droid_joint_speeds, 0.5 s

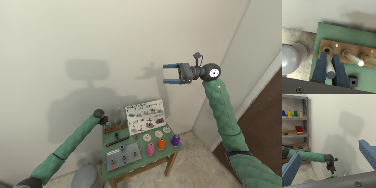R joints 37 35 -6 129 -77 65 -35, 619 -149 712, 18 98 -7, 94 -15 31, 110. L joints 24 35 -29 96 -150 88 41, 803 344 116, 28 7 -96, 25 -97 0, 11. Torso joints 866. Camera 153 -4 886, 84 -3 -54, -4 -100 0

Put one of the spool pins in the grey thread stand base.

[0.00, 0.00, 0.00, 0.00, 0.00, 0.00, 0.00, 0.00, -0.25, 0.11, -0.02, 0.46, 0.00, 0.09, 0.06, 1.00, -0.001]
